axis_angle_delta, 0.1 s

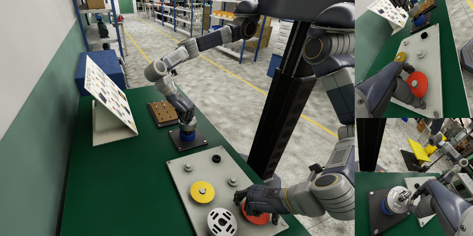R 502 44 115, -1 1 -100, -70 72 2, 3, tips 15 34 124, 16 58 125, 6 45 63, -10 43 56, -22 42 51. L 426 426 19, 0 0 -100, -55 84 0, 92, tips 15 7 125, 24 -100 126, 6 -100 125, -10 -40 66, -22 -39 60. Base. Camera 745 612 564, -28 -77 -58, -94 35 -1

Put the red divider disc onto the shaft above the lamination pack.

right position: 0.0 -0.1 -0.3; gripper: 0.0; thumb: 0.2 1.1 -0.3; index: 0.2 -1.0 -0.3; middle: 0.0 -0.1 0.0; ring: 0.0 0.0 0.0; little: 0.1 -0.1 0.1
left position: 0.1 0.0 0.1; gripper: 8.7; thumb: 0.0 -0.3 0.0; index: 0.0 0.4 0.0; middle: 0.0 0.4 0.0; ring: 0.0 0.0 0.0; little: 0.1 0.0 -0.1
base: 0.0 0.0 0.0
